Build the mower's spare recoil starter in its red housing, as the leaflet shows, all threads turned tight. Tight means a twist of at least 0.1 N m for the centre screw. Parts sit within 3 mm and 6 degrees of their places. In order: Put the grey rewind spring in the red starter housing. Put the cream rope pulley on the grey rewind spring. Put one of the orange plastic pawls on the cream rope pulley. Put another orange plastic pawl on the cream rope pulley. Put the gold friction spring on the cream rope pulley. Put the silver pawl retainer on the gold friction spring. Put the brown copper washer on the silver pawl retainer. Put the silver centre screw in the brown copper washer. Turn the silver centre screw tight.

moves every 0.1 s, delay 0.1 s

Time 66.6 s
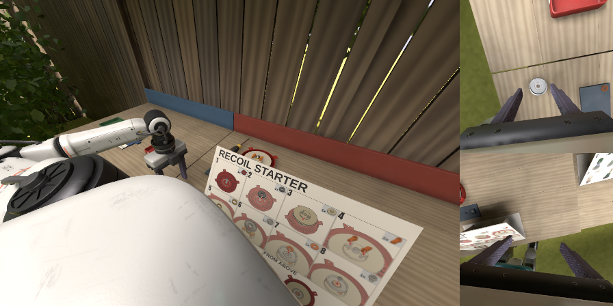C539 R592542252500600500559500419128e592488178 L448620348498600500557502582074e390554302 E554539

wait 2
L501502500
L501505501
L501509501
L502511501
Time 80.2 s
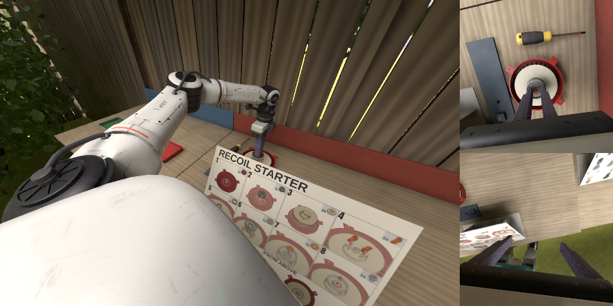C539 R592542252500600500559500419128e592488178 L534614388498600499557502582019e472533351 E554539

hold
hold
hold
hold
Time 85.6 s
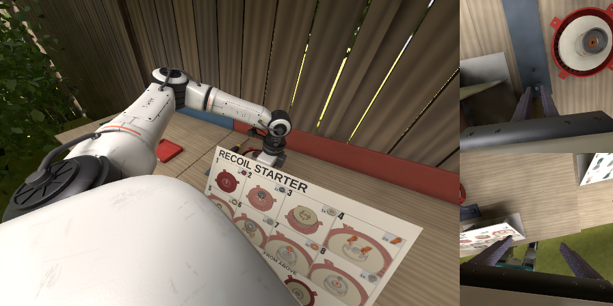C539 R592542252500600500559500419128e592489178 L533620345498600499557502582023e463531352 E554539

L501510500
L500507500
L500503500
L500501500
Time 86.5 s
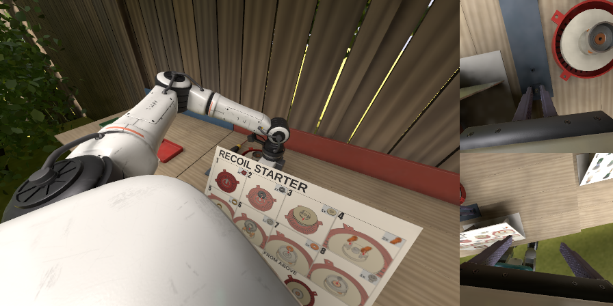C539 R592542252500600500559500419128e592489178 L534624345498600500557501582010e464533352 E554539

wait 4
L499499500
L499496500
L500490500e500492499
L501484501e499491499
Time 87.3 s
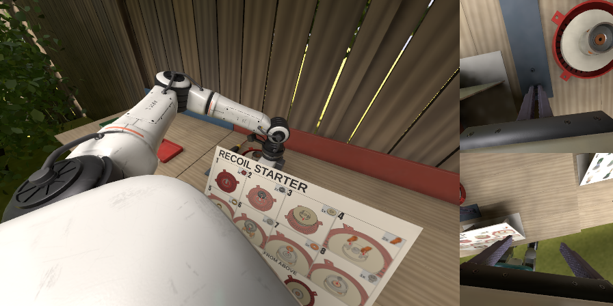C539 R592542252500600500559500419128e592489178 L533624345498600500557502582010e464532352 E554539

L501478503500499500500
L501474508500497500500
L500477517500493500500
L500482527500488501500
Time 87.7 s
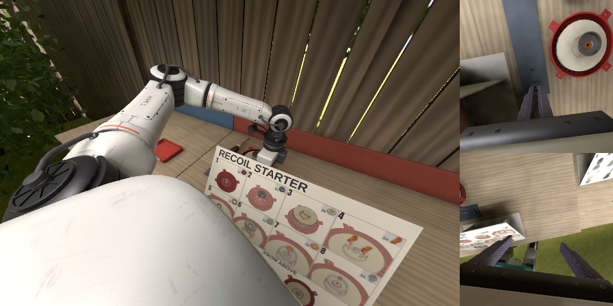C539 R592542252500600500559500419128e592488178 L534614347498600500556501583010e462528352 E554539

L500490539500483501500
L500496547501480500500
L499499550501479500500
L499500550501479500500
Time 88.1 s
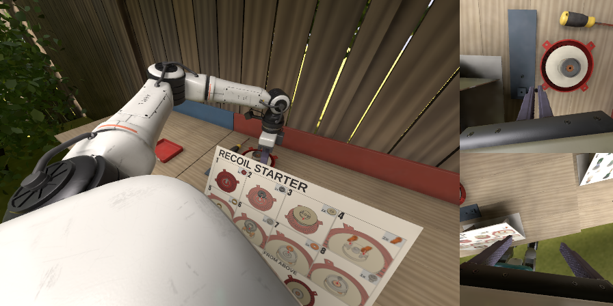C539 R592542252500600500559500419128e592488178 L534609363498600499534502594010e462528351 E554539

L500501546502480500500
L500503539502483500500
L500504529501488500500
L499505519501492500500
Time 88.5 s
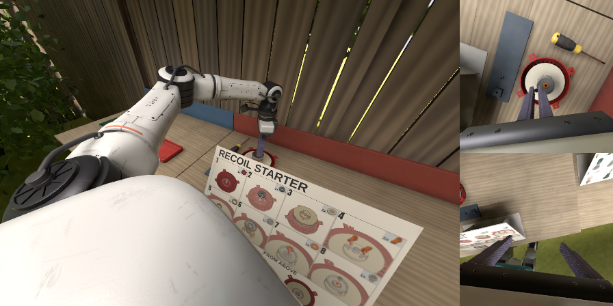C539 R592542252500600500559500419128e592488178 L533609383498600499505501600010e468530351 E554539

L500504510501496500500
L500503503
L500502500
hold
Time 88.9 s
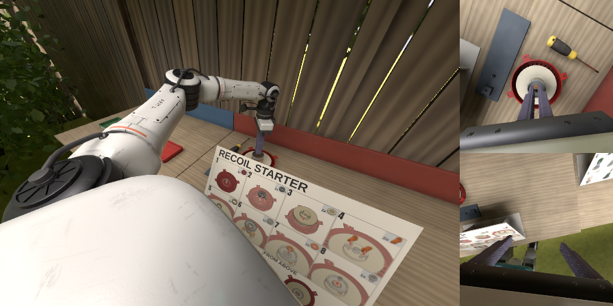C539 R592542252500600500559500419128e592488178 L533611388498600499497501600010e471531351 E554539

hold
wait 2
L501500500
L501501500
L501502499
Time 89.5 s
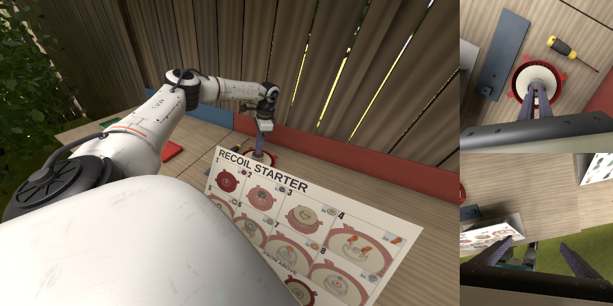C539 R592542252500600500559500419128e592488178 L533611388498600499497501600010e471531351 E554539

L501503499
L500505500
L500506500e500498499
L500505500
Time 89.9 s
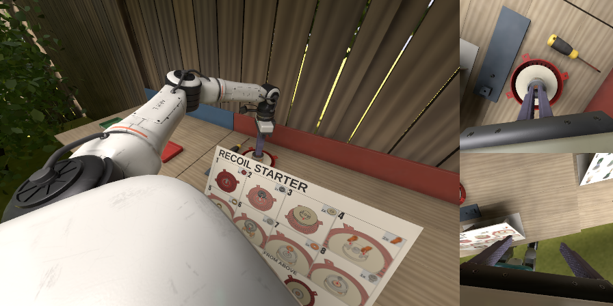C539 R592542252500600500559500419128e592488178 L533613388498600499497501600010e471532351 E554539

L501503500
L500503500
L500502500
L500501500
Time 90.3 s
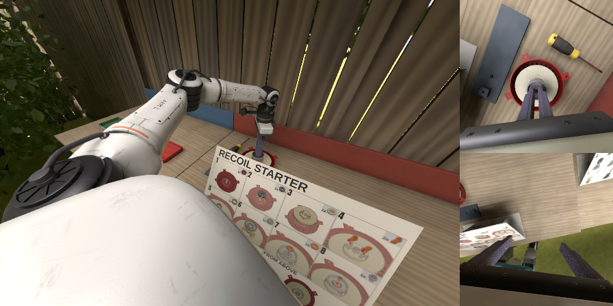C539 R592542252500600500559500419128e592488178 L533615388498600499497501600010e472532351 E554539

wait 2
L500501500500523500500
L500501500499547500500
L500501500499555499500
L500501500498556499500
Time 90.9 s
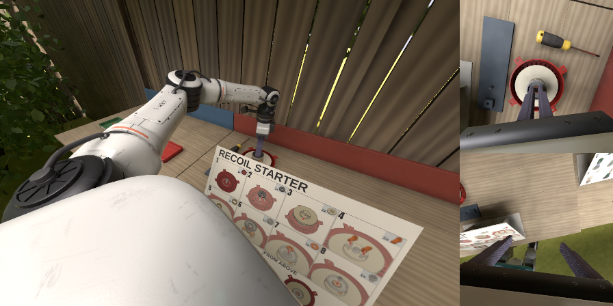C539 R592542252500600500559500419128e592488178 L534615388498600500532501595010e471532351 E554539

L500501499498556500500
L500501499499556500500
L500501499499556500500
L500501499498556500500e502501500
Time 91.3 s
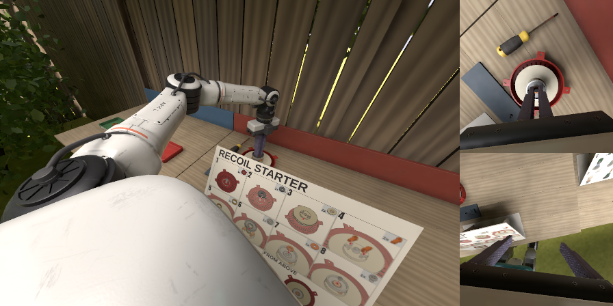C539 R592542252500600500559500419128e592488178 L534615388498600500592502538010e471534351 E554539

L499501499498556500500
L499501499498557500500
L499501499498557500500
L499501499499556500500
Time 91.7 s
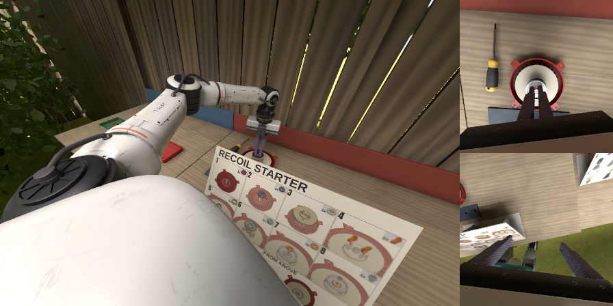C539 R592542252500600500559500419128e592488178 L534615388498600500589502455010e471535352 E554539

L499501499499556500500e499499500
L499501500498556500500
L499501500498556500500
L499501500498556500500
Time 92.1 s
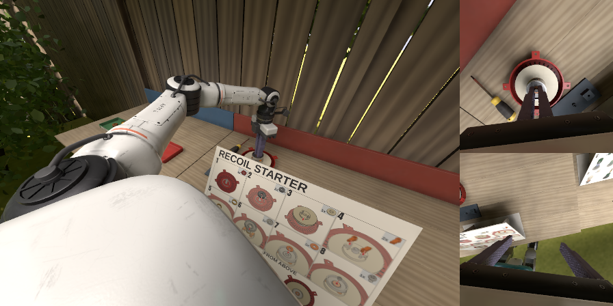C539 R592542252500600500559500419128e592489178 L534615388498600500524500403010e471535352 E554539

L499501500498556500500
L499501500499556500500
L499501501499556500500
L499501501499556500500e501499500
